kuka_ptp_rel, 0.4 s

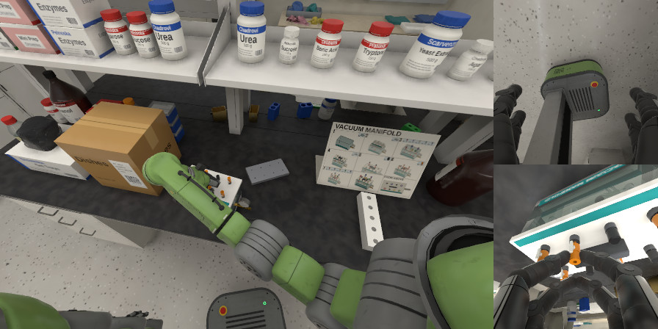R joints -47 7 64 36 95 139 123, 503 67 1087, 33 -38 -86, 76 65 0, 7, tips 18 -12 146, 18 11 146, -18 5 145, -18 -6 145. L joints 84 8 -11 69 147 99 -128, 98 436 694, -7 -28 -96, 97 -26 0, 126, tips 18 74 147, 18 -74 147, -18 -74 147, -18 74 147. Torso joints 845. Base. Head -8 51. Camera 107 -8 1686, 62 -9 -78, -14 -99 0

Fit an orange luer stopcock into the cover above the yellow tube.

R: PTP_REL {A1 0.09, A2 0.38, A3 -0.68, A4 -0.13, A5 0.36, A6 -0.12, A7 0.16}
R: GRIP(0.0)
